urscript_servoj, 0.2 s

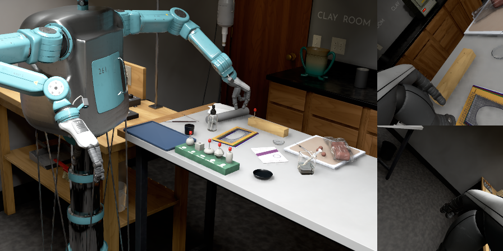R joints 77 108 -92 127 52 -52 59, 323 -504 222, 0 1 -100, 91 -42 0, 96, tips 15 -12 123, 21 106 124, 4 106 125. L joints 91 67 -121 88 48 -53 93, 476 514 120, -2 -1 -100, -67 -74 2, 11, tips 15 -28 125, 15 -65 126, 6 -43 74. Torso joints 574. Base. Camera 995 -1590 829, -32 88 -35, 93 35 4
servoj([1.3466, 1.8852, -1.6110, 2.2082, 0.9149, -0.9000, 1.0280]) # right
rq_move(0) # right
set_thumb([0.015, -0.012, 0.123]) # right
set_index([0.021, 0.106, 0.124]) # right
set_middle([0.004, 0.106, 0.125]) # right
servoj([1.5840, 1.1632, -2.1199, 1.5356, 0.8447, -0.9274, 1.6306]) # left
rq_move(226) # left
set_thumb([0.015, -0.028, 0.125]) # left
set_index([0.015, -0.065, 0.126]) # left
set_middle([0.006, -0.043, 0.074]) # left
set_torso([0.574])
set_base([0.000, 0.000, 0.0000])

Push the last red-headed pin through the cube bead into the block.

servoj([1.3470, 1.8854, -1.6096, 2.2087, 0.9170, -0.9017, 1.0273]) # right
servoj([1.5467, 1.1390, -2.0979, 1.3065, 0.9636, -0.7738, 1.4221]) # left
set_thumb([0.016, -0.028, 0.125]) # left
set_index([0.015, -0.066, 0.126]) # left
